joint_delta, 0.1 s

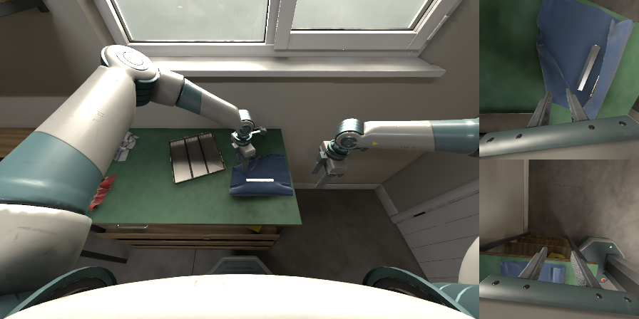R joints 93 60 -116 122 -102 70 -22, 483 -329 102, 0 0 -100, -100 6 0, 60. L joints 97 5 -127 90 99 -54 17, 582 -14 62, -1 0 -100, -89 -47 1, 36. Torso joints 773. Base. Head 0 52. Camera 131 -2 690, 61 0 -79, 0 -100 0

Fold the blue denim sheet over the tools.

L499496501496503499519500 B500500500 E501500
